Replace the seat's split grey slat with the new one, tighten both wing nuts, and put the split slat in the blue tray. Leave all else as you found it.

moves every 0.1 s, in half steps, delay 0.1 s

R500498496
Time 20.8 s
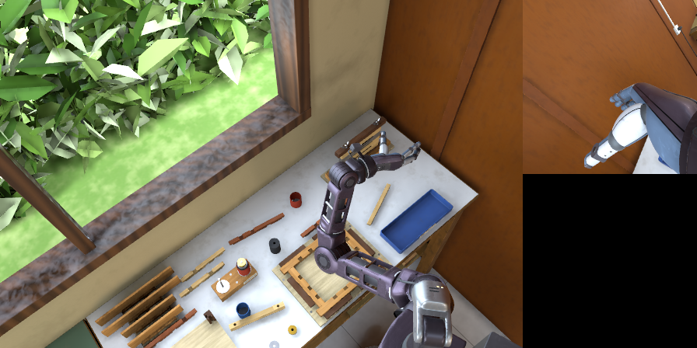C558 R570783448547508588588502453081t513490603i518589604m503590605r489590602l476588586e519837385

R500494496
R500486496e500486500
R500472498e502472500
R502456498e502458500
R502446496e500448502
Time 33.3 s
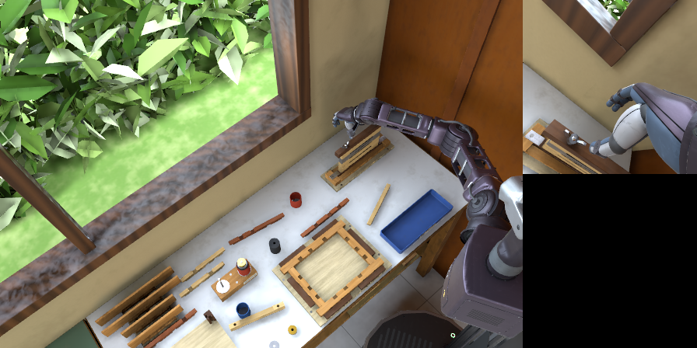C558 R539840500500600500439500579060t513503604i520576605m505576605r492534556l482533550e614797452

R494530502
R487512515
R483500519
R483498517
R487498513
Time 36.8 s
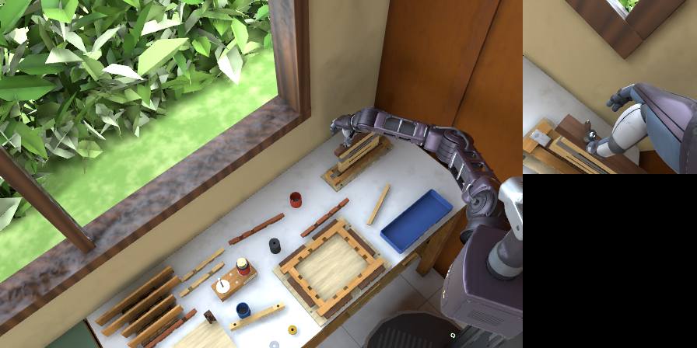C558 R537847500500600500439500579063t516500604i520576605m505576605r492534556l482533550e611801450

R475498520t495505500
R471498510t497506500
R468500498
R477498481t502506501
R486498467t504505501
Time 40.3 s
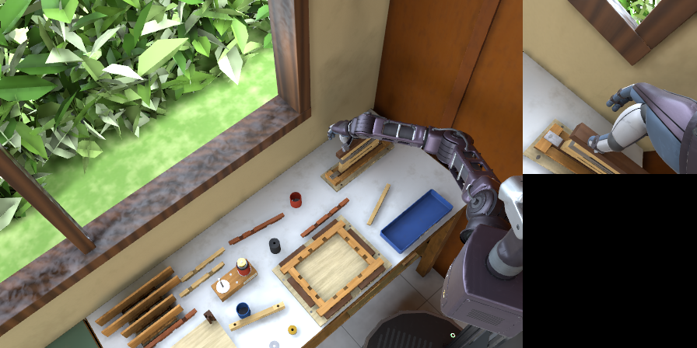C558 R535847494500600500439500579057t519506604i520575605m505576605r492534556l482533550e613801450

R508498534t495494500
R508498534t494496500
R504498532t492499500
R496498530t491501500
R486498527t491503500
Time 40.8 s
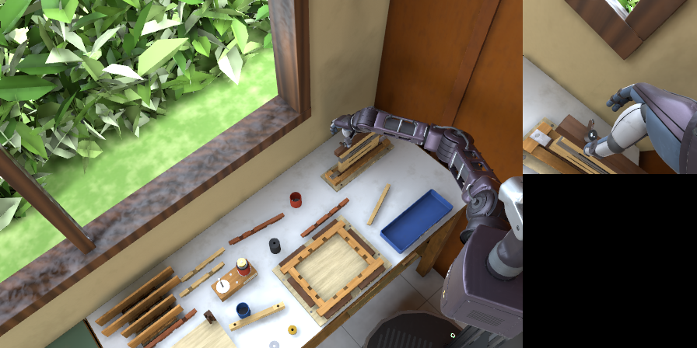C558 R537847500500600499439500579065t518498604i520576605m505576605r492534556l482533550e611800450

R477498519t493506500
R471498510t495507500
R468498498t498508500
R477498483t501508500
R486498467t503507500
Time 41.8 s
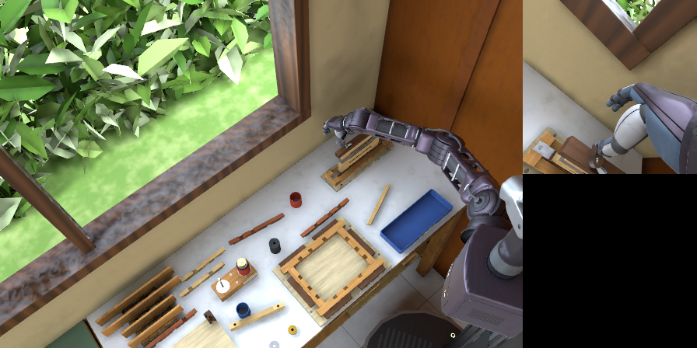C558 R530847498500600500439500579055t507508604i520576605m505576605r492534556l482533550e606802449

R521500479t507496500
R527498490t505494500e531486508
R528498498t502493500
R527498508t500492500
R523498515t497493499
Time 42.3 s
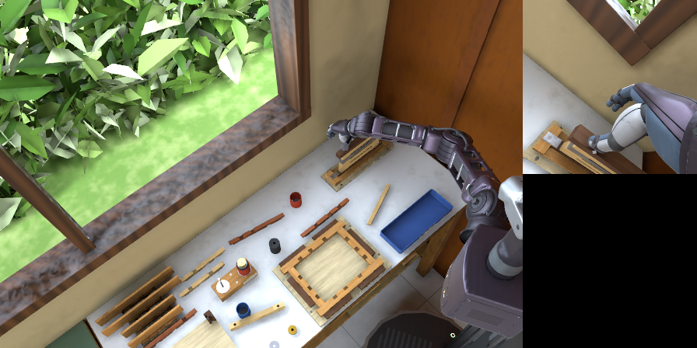C558 R534847494500600500439500579056t518507605i520576605m505576605r492534556l482533550e612801450

R520498525t495493499
R516498531
R510498525t491497500
R507498514t490500500
R502498504t491502500
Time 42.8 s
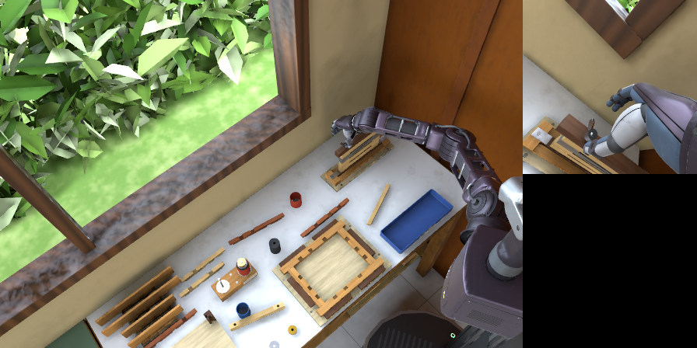C558 R538847499500600500439500579065t516498604i520576605m505576605r492534556l482533550e613799451

Rt493504500
Rt497504500
Rt503503500
Rt504503500
R498498496t505502501
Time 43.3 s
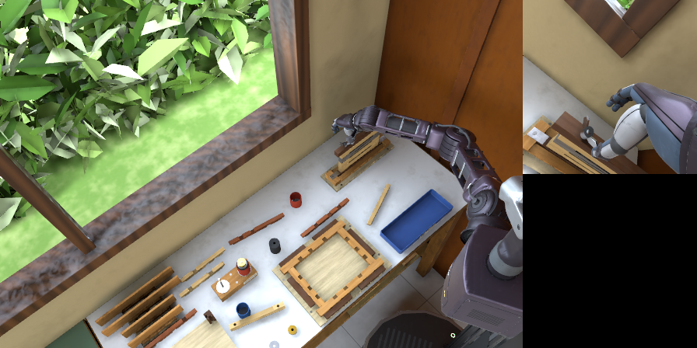C558 R538847500500600500439500579062t508501604i520576605m505576605r492534556l482533550e613799451

hold
Rt505502501
hold
Rt506503500
R498500496
R500490498t506503500
R508466503t506503500
R527452518t506503501
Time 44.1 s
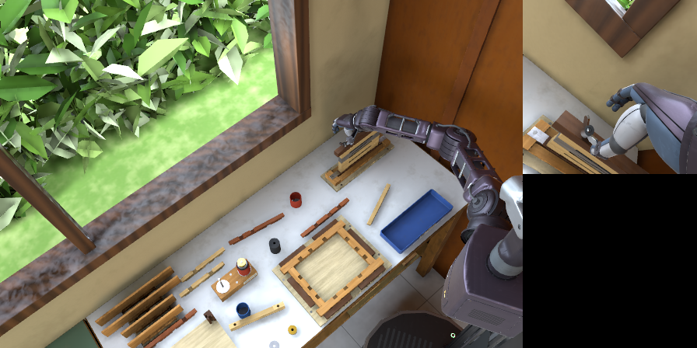C558 R539846500500600500438500579061t511502604i520576605m505576605r492534556l482533550e614798451

R559462540
R588486561t500501500
R601498570t497499500
R603498572
R601498570t497498500
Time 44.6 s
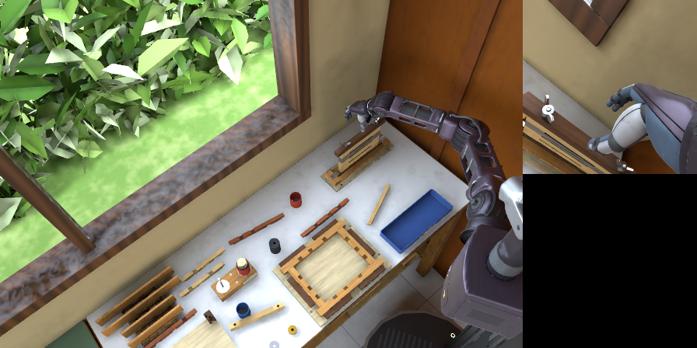C558 R552841510500600500439500579058t515505605i520576605m505576605r492534556l482533550e622792453

R588498559
R552498535
hold
R502498500
hold
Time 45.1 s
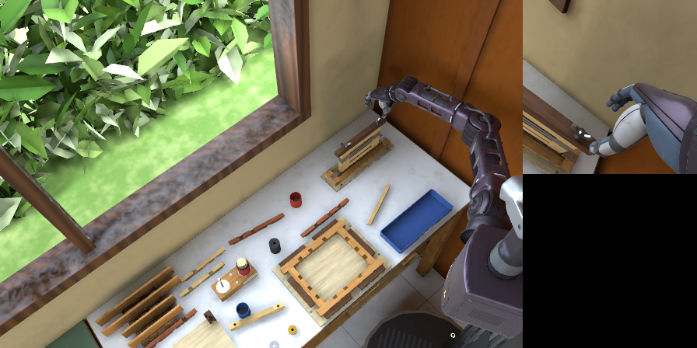C558 R569840522499600500439500579060t512503605i520576605m505576605r492534556l482533550e627787453

hold
hold
R496524494
R494546492
R488542501
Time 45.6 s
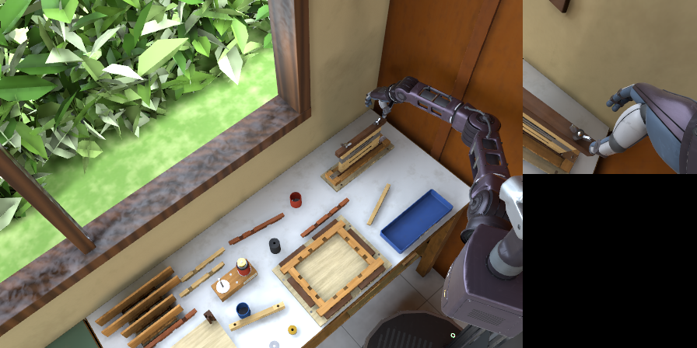C558 R569843522499600500439500579060t512503605i520576605m505576605r492534556l482533550e626790453

R485520511
R483502517
R485498515
R487498513
R487498511t500505500
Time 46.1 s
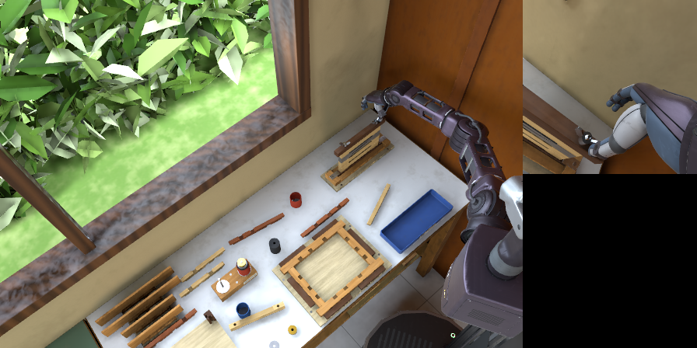C558 R566847524500600500439500579064t512499604i520576605m505576605r492534556l482533550e619794453

Rt501507500
R494498502t501509501
Rt501509501
hold
Rt501509500
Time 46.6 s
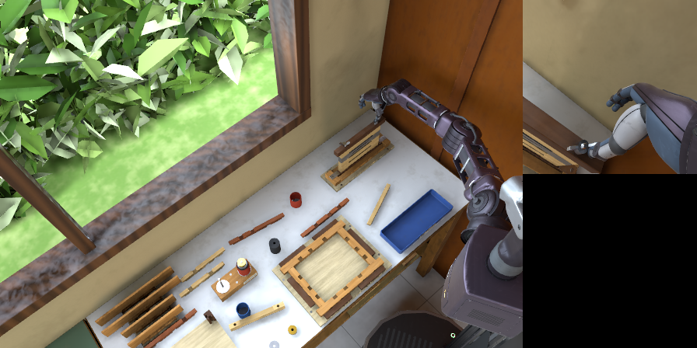C558 R564847526500600500439500579063t512500604i520576605m505576605r492534556l482533550e615794453

Rt501509500
Rt501509500
hold
R494498502
R488500505
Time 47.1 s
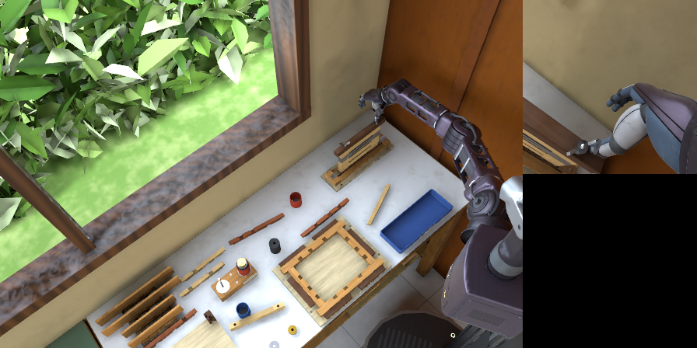C558 R564847526500600500439500579059t512504604i520576605m505576605r492534556l482533550e615794453

R480500503
R474500496
R477498481t503502501
R486498467t503499501
R498498462t500495500
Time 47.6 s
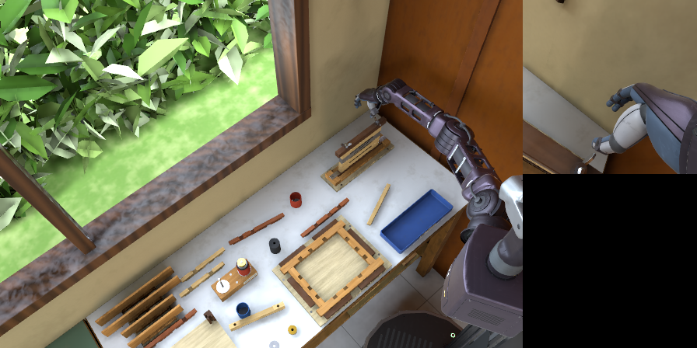C558 R560847526499600500439500579054t513509604i520576605m505576605r492534556l482533550e611795453

R500498462t499495500
R502498466500500500500
R506498470
R514498473
R523498479
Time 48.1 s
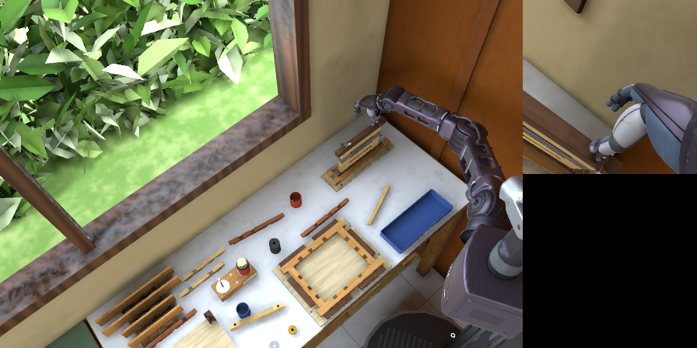C558 R560847519500600500439500579060t513503605i520576605m505576605r492534556l482533550e620794452

R527498486
R530498496
R521498513
R514498527
R506500534t497499499
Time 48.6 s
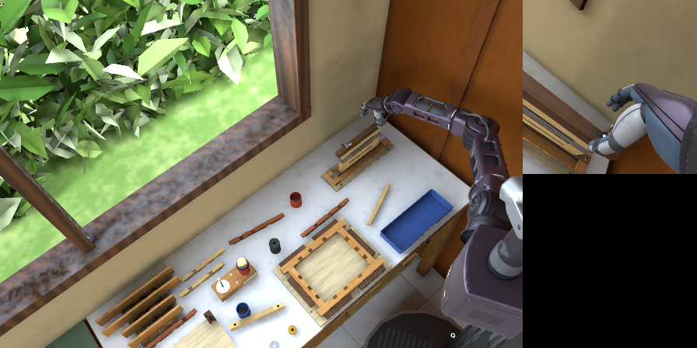C558 R566847518500600500439500579060t515503605i520576605m505576605r492534556l482533550e626791452

R504500532t496500499
R502500530t495501499
R494498526
R485498523t495504500
R475498518t496504500
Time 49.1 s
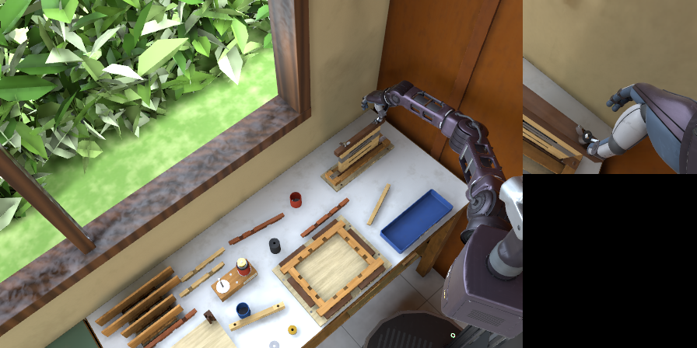C558 R566847525500600500439500579062t514500604i520576605m505576605r492534556l482533550e619794453

R468500506
R466498496t500504501
R477498481t502504501
R488498469t503505501
R496498460t505504501
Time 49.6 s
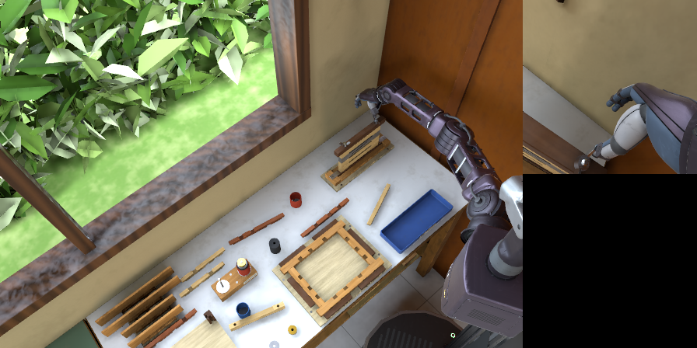C558 R560847526500600500439500579060t508503604i520576605m505576605r492534556l482533550e613795453

R494498460
R498498464t506501500
R504498468t507499500
R514500473
R523500477t505495500
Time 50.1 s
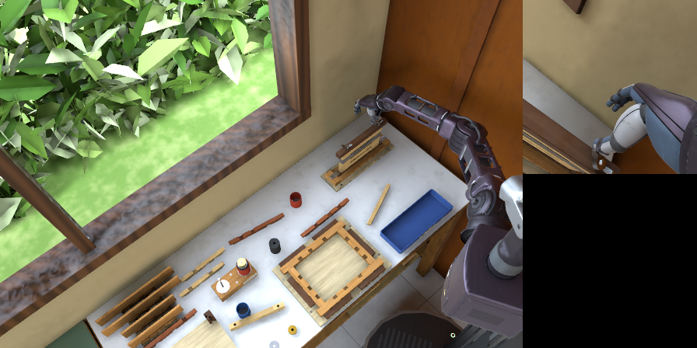C558 R560847518500600500438500579054t512508605i520576605m505576605r492534556l482533550e622793452

R529500486t503494500
R532498494t502493500e528474502
R525498512t500493499
R516498527t498493499
R506498534t495495499
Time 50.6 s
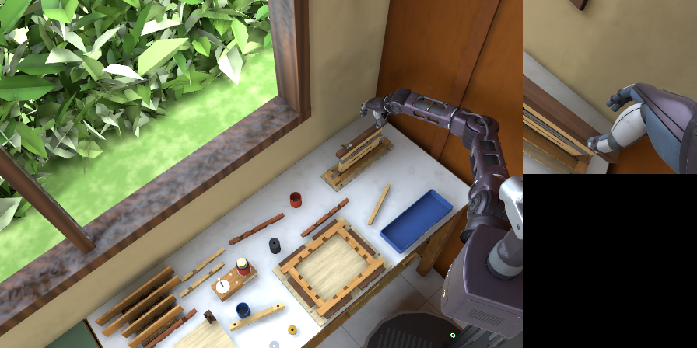C558 R565847517500600500439500579058t519505605i520576605m505576605r492534556l482533550e627790453

R506496534t493497500
R502496530t492499500
R498498528t491501500
R487498523t491504500
R477498517t492506500
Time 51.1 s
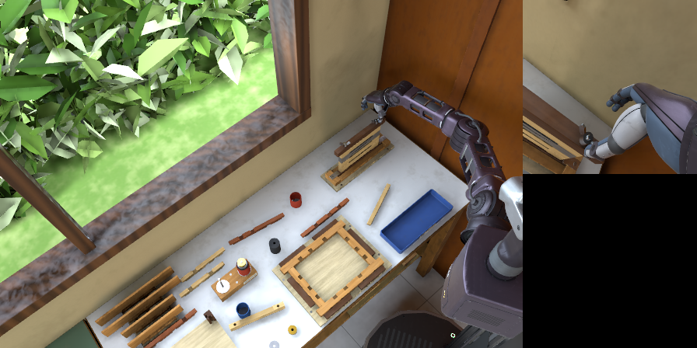C558 R566847525500600500439500579066t514497604i520576605m505576605r492534556l482533550e617794453

R468498508t495507500
R466498498t498507500
R475498484t501507501
R488498469t504506501
R496498460t505505501
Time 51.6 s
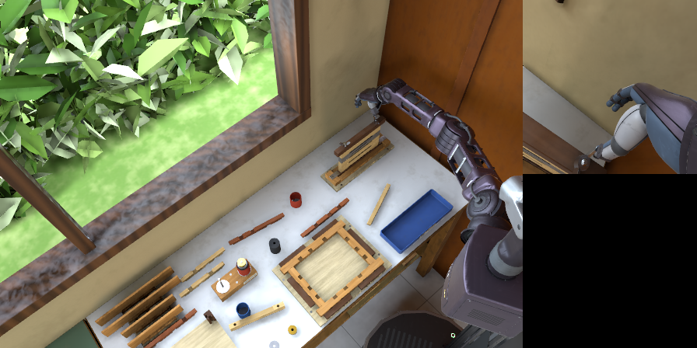C558 R560847527500600500439500579061t506502604i520576605m505576605r492534556l482533550e611794453

R496498460t506503501
R498498464t507501501
R504500468t508499501
R514500471t508497500
R523500477t507495500
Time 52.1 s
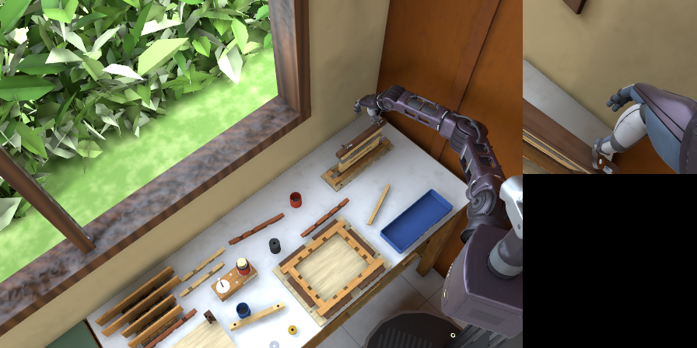C558 R560847518500600500438500579054t511509605i520576605m505576605r492534556l482533550e622792453

R529498486t505494499
R532498496t502493499
R523498513t499493499
R514498527t497493500
R506498534t495494500
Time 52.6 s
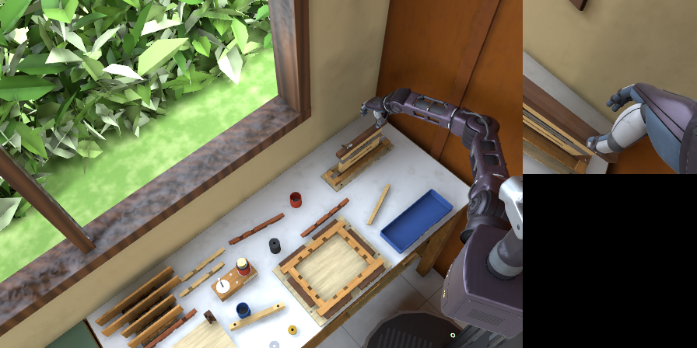C558 R565847517500600500439500579058t519505604i520576605m505576605r492534556l482533550e627790453

R506498532t493497500
R502498530t492499500
R498498528t491502500
R488498525t491504500
R477498517t493506500
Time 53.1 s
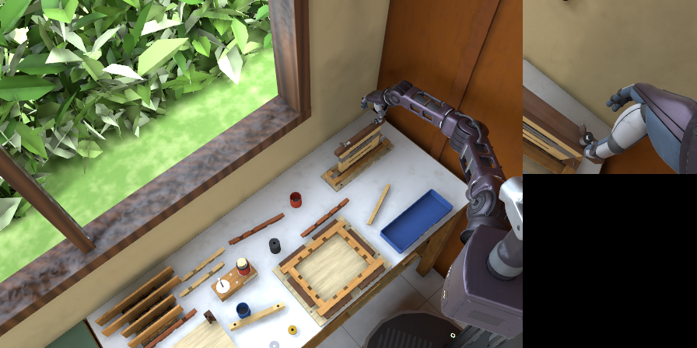C558 R566847525500600500439500579067t514496604i520576605m505576605r492534556l482533550e617794453

R468498508t496507500
R468498498t499507500
R475498482t501507500
R486498467t503506501
R494498460t504505501
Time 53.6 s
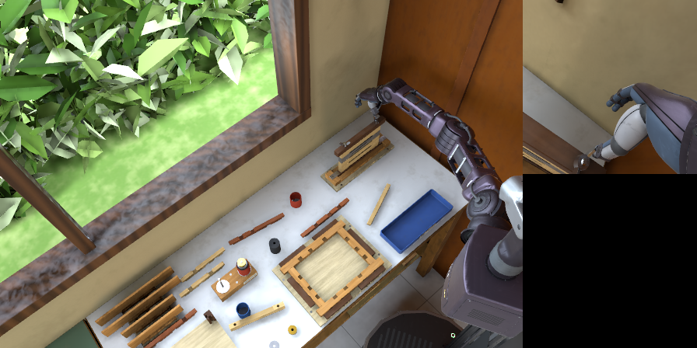C558 R560847527500600500439500579061t507502604i520576605m505576605r492534556l482533550e611794453

R496498462t506503501
R498498464t507501501
R504500466t507499501
R514500473t507497500
R521500479t506495500
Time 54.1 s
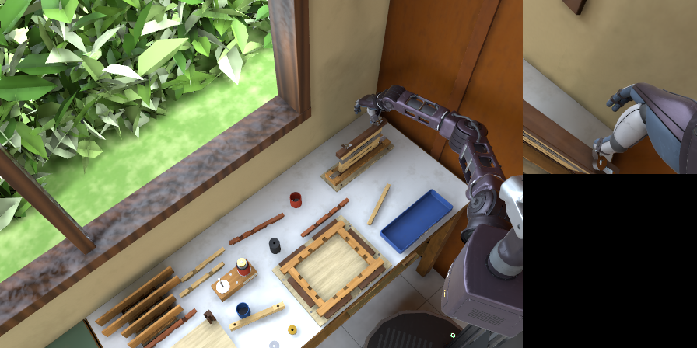C558 R560847518500600500438500579054t512509605i520576605m505576605r492534556l482533550e622793453

R525498490t504494500
R528498500t502493500
R527498508t500493499
R523498515t497494499
R519498523t495494499
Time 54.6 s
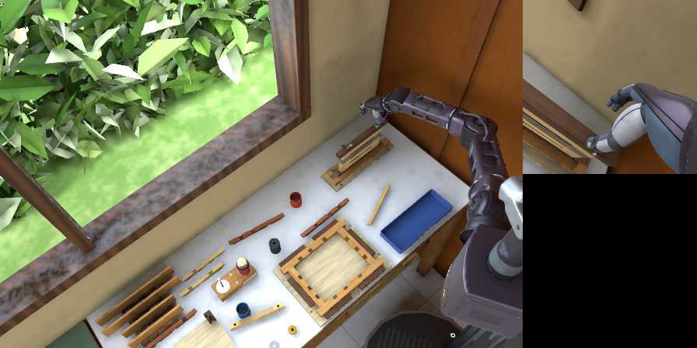C558 R565847518500600500439500579058t519505605i520576605m505576605r492534556l482533550e626790453

R514498531t492496499
R510498525t491498500
Rt490500500
Rt492502500
Rt494504500
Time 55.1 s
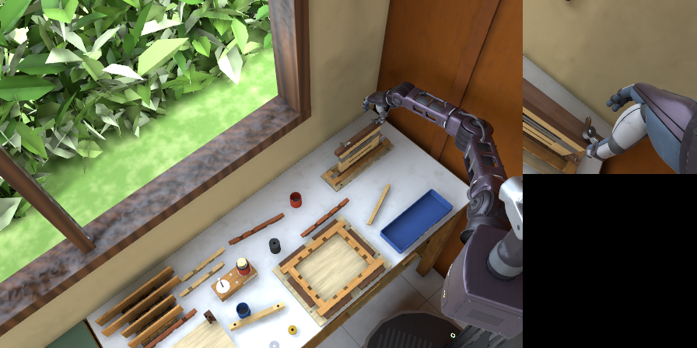C558 R568847523500600500439500579065t512498604i520576605m505576605r492534556l482533550e623792453

Rt497505500
Rt501504500i500498500m500498500
R502482496t504509501i500489500m500488500
R506458494t504501501i500488500
R507450488500512500500t504508501i500499500m500499500r500500499l500500499
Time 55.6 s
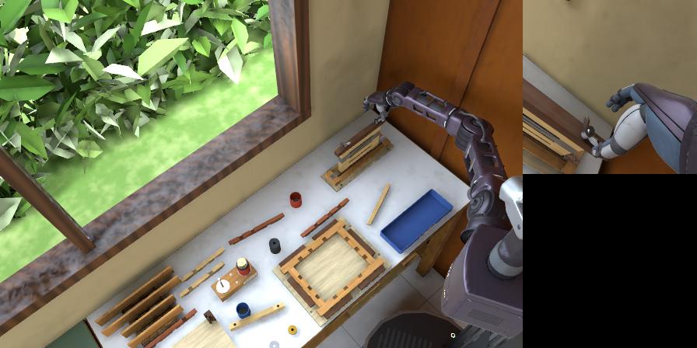C558 R568845523500600500439500579053t509504604i520569606m505569606r492534556l482533550e625790453

R503462480500526500500t504524497i500494499m500494498r500500498l500500498
R503480478500538500500t504537492i499488498m499488496r500500497
R503492480500542500500t501499500i500499500m500499500r500500499l501500500
R505496480500542500500t499490502i501502501m500502502r500500502l500500501
R505498480498542500500i501505501r500500502
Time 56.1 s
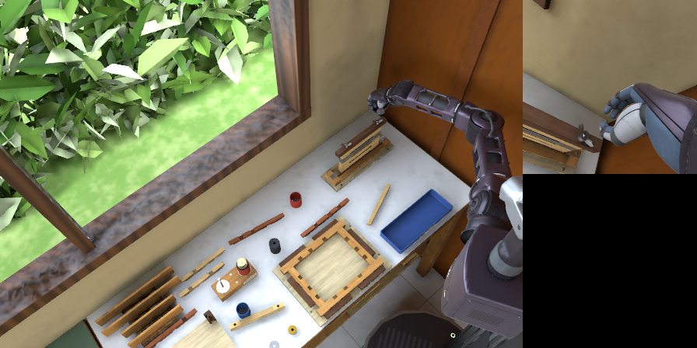C558 R569839519500600500456500590016t514530601i519559605m505559603r492534553l482533549e629785453

R505496480500544500500
R505496480500544500500t500498500
R505496480500542500500
R505498480500542500500
R503498486500532500500
